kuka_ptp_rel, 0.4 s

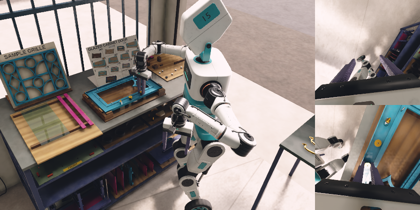R joints 72 46 -67 117 84 -104 19, 396 -187 81, 0 0 -100, 76 -65 0, 22. L joints 103 101 -80 130 104 -109 -79, 260 419 169, 0 0 -100, 94 -35 0, 95. Torso joints 367. Base. Camera 465 1294 1123, -10 -78 -61, -100 9 4

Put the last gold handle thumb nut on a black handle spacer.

R: PTP_REL {A1 -1.79, A2 -0.64, A3 1.91, A4 0.10, A5 -1.06, A6 -1.20, A7 40.31}
R: GRIP(0.0)
L: PTP_REL {A1 -0.02, A2 0.00, A3 -0.04, A4 -0.06, A5 -0.04, A6 0.03, A7 -0.06}
